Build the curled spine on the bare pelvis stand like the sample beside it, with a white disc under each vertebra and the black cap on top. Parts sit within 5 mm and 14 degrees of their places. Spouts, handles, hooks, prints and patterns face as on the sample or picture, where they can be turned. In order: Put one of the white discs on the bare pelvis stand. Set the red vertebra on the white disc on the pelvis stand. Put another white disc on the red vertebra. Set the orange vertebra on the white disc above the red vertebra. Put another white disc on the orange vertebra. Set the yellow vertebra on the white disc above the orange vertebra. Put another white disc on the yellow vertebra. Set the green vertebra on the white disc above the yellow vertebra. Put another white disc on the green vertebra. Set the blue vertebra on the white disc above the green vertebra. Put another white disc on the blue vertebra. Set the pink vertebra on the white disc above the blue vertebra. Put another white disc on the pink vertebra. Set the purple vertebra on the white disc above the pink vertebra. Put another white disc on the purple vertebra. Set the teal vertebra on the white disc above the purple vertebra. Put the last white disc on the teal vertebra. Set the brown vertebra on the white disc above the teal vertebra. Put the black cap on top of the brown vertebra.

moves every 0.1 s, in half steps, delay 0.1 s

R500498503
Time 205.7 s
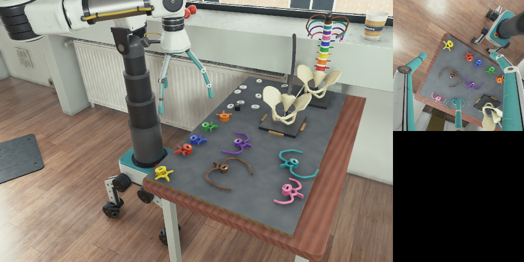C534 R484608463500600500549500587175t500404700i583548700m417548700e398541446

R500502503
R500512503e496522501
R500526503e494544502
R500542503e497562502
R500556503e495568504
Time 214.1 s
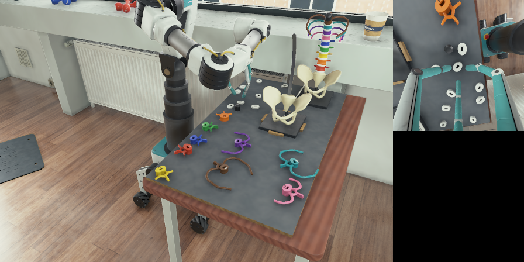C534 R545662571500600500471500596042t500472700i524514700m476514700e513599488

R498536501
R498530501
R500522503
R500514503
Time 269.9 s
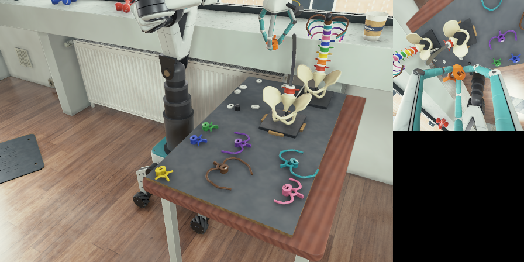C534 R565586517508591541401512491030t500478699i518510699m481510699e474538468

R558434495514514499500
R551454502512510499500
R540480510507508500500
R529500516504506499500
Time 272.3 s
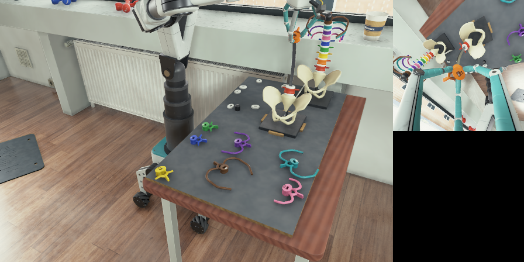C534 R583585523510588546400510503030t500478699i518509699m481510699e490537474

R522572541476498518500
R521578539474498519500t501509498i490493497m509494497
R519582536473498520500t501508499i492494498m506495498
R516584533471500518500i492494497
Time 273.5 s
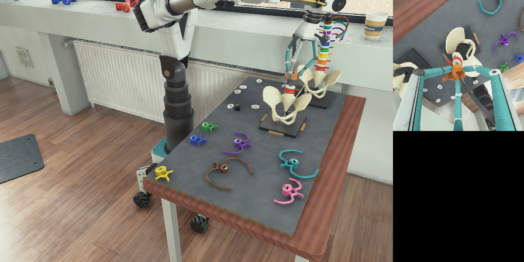C534 R589625533482598505402482504030t500478699i518509699m481510699e521537496

R499528506491500504500
R500518503492500503500
R498510504
hold
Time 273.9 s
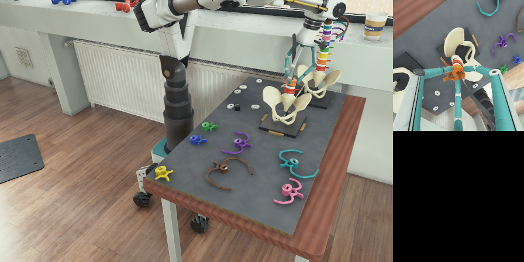C534 R589631533479598499402479505030t500478699i518509699m481510699e524538499

hold
hold
Rt500507498i494495498m505496498
R500498503t500502499i498498499m502499499
Rt500499500i501500500m499500500
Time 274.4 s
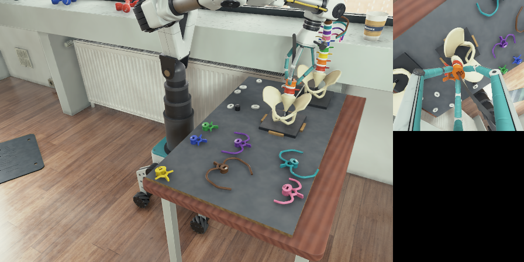C534 R589631533479598498402479505030t500477699i518509699m481510699e524539499

Rt500499500i501501500m499501500
Rt500498500i501501500m498501500
Rt500498500i502501500m498501500
Rt500496500i503501500m497501500
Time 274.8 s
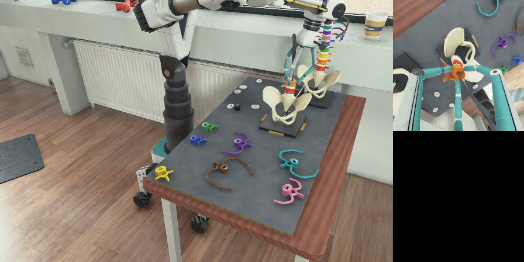C534 R589631533479598498402479505034t500476699i520510699m479511699e525539499

Rt500497500m498501500
hold
Rm498500500
hold
Rm498500500
hold
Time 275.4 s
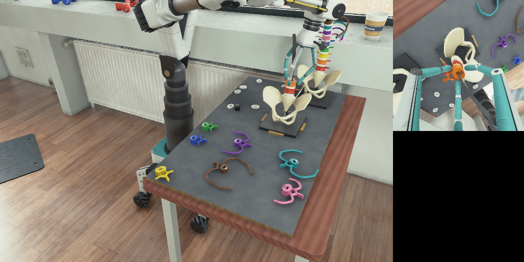C534 R589631533479598498402479505040t500473699i523511699m477512699e525539499

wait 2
R501488504t500498501
R501476504503498500500
R500456500506494498500m499500501
R500440493510490497500t500501500i500501500
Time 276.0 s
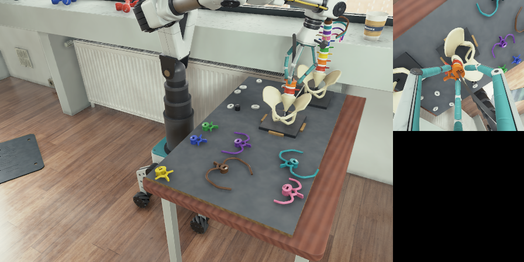C534 R589629533479598499402479504042t500471700i523511699m476512699e524538499

R499426486517484493500i501502500m501501500
R497420482523476491500m501501500
R489418485525472487500
R480420490527468485500
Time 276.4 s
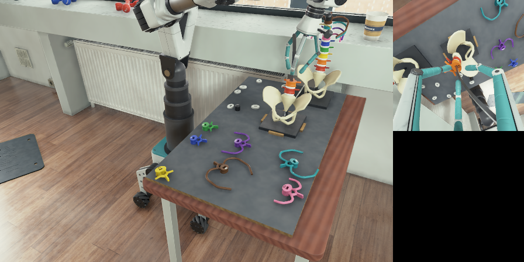C534 R589618531483598507402483492042t500472700i524513699m476513699e520536495

R472424498526466481500
R462432506525464479500e436494450
R454444511520464480500
R445458516517462480500
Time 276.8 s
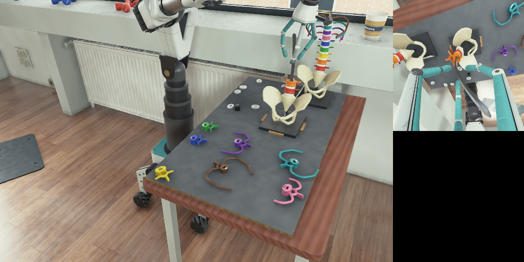C534 R585605531491598519404497471042t500472700i524513699m476513700e509534487

R440482519512462479500
R438502523507460480500
R438526528501458482500
R443546534497456485500
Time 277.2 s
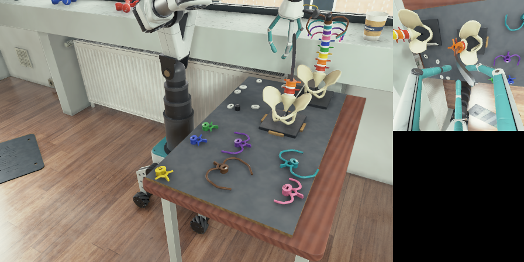C534 R576603534498597524414511450042t500472700i524513699m476513700e498535479

R452564540493456488500e485522483
R459576545492456489500e498520491
R465582550489456488500
R470586554487456489500
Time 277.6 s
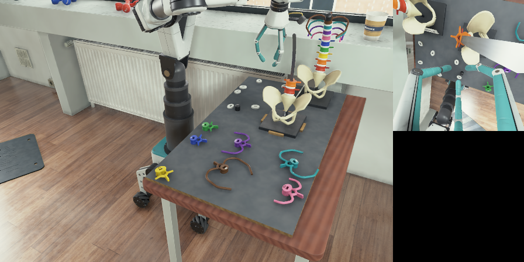C534 R568614540500598520431515430042t500472700i524513699m476513700e494538476

R474588556487456492500
R478590558488456494500
R480592557486456495500
R482594553486456495500e556530526
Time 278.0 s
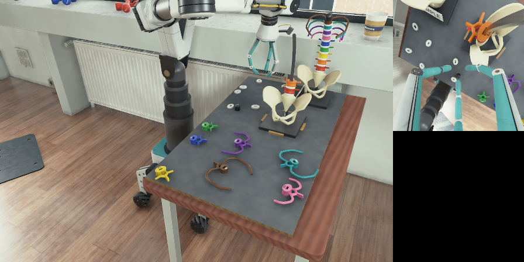C534 R564629549501599513452512413042t500472700i524513699m476513700e500541478

R486600545488456497500e557528530
R488602538488456497500e558536532
R490604530489458498500e554542530
R491600522489464498500e546544526
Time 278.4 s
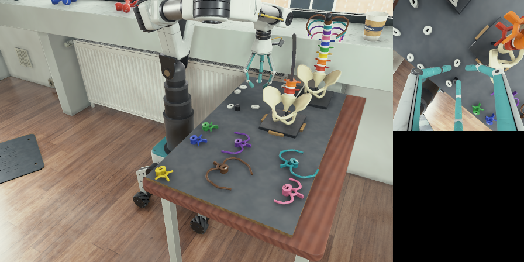C534 R561646556500600505476505403042t500472700i524513699m476513700e511546483

R495584514492472499500
R494570509493480500500
R495552506496488501500
R498534501497494500500
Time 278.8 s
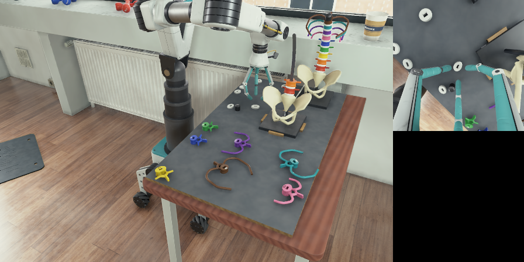C534 R560662558499600500493500400042t500472700i524513699m476513700e519554488

R498516501
hold
hold
hold
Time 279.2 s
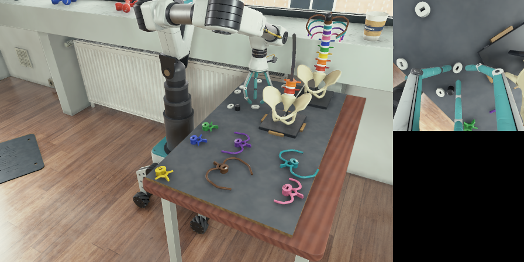C534 R560665558500600499494499400042t500472700i524513699m476513700e519555488

hold
R501504504
R502512506500498500500
R502522506
R502528506
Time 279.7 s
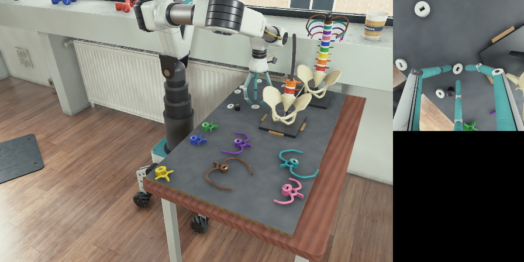C534 R560666558500600500495500400042t500472700i524513699m476513700e520556488

R501528504
R500524503
R498516501
R498510501
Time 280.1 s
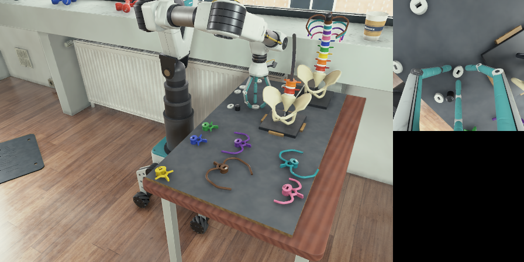C534 R561671558500600500495500400042t500472700i524513699m476513700e521559489

hold
hold
hold
Rt500504499i498499500m503499500
R500500503t500506499i497498500m504498500
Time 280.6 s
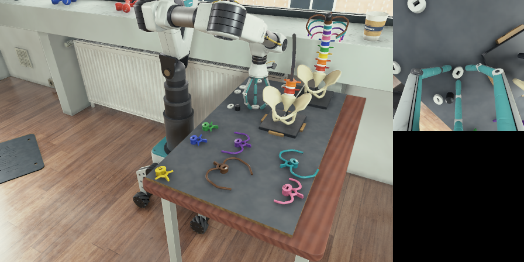C534 R561672558500600500495500400042t500472700i524513699m476513700e521560489

Rt500506500i497498501m504498500
Rt500504500i497498500m504497500
Rt500505500i496498500m504498500
Rt500505500i495498500m504498500
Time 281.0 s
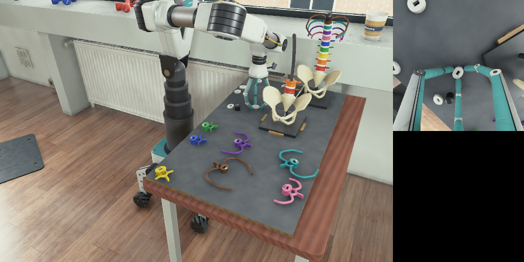C534 R561672558500600500495500400030t500479699i520511699m481511700e521560489

Rt500500501i496498500m501500500
Rt500502499i497498499m504498499
Rt500503498m505497498
hold
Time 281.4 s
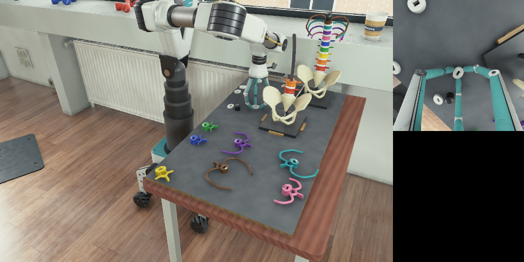C534 R561672558500600500495500400028t500481700i518510700m482511700e521560489

Rt500503499m504497499
Ri497498499
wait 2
R500490503
R498478501
R498454501502502499500
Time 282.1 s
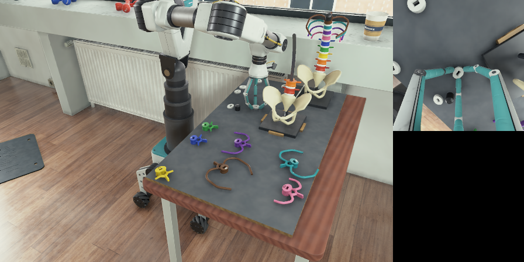C534 R561672558500600500495500400027t500481699i518510699m482511700e521560489

R499430498
R503404490505506496500e459450471
R503386483509508496500e442444461
R503376470512512493500e419444447
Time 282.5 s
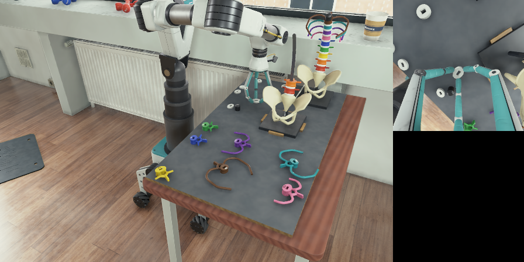C534 R561662558501600501494501400027t500481699i518510699m482511700e518555487

R506372464516514491500
R509372454517514493500
R511376450517516493500
R513378443520516493500
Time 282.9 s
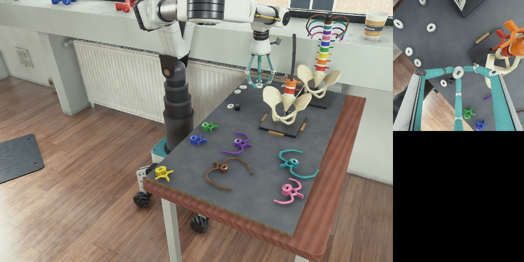C534 R562641552506599509487510401027t500481699i518510699m482511700e504546479

R513378441520516493500
R514380438520516493500e408488463
R514382435520516493500
R517384435521518495500
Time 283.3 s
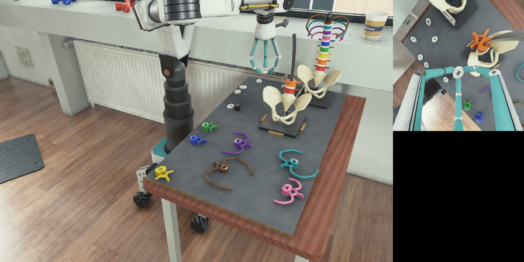C534 R565620542512597520478522405027t500481699i518510699m482511700e489543471

R518384433521518495500
R520386433521518495500
R522388432521516495500e455498489
R524390435524516495500e468496494
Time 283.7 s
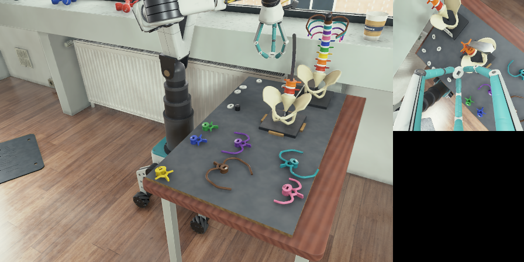C534 R568600531518594530470534411027t500481699i518510699m482511700e478542468

R528394440522516496500e478494497
R529404449520514497500e494498499
R532420459518512497500e504496502
R532440469516510498500
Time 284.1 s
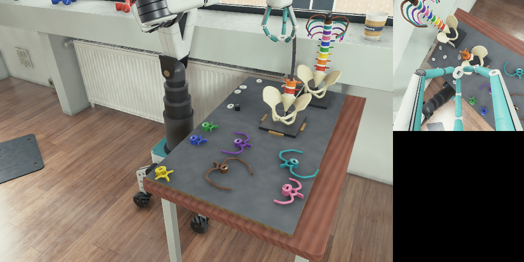C534 R573582521523589540463546420027t500481699i518510699m482511700e474541467

R530458480513508498500
R526482495509506498500
R522502506
R515514514502502499500
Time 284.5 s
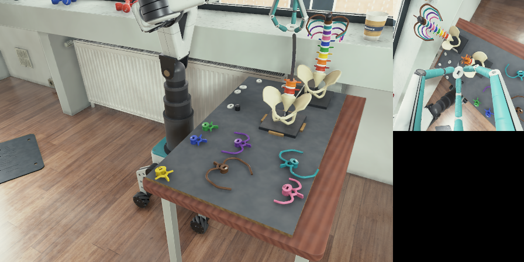C534 R578574517526585546459553426027t500481699i518510699m482511700e476541468

R508514514
R503510510
hold
hold
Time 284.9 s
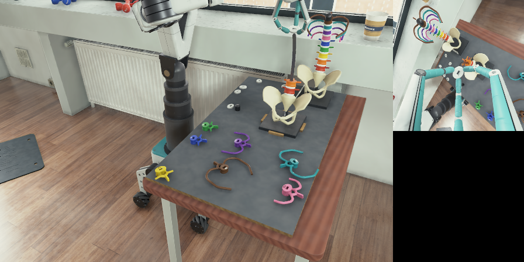C534 R581576518527584547459554427027t500481699i518510699m482511700e477542468

hold
hold
R499502506499498496500
R498506507498498491500
R499510508
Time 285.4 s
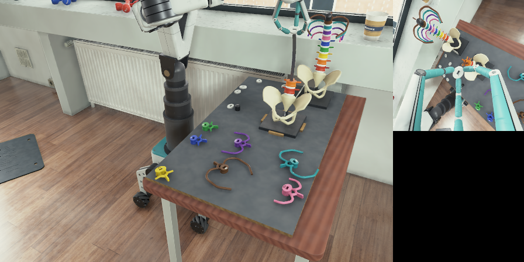C534 R581577518528584547460555426027t500481699i518510699m482511700e477542468

R499510508499498496500
R503512510
R504512512
R505514514
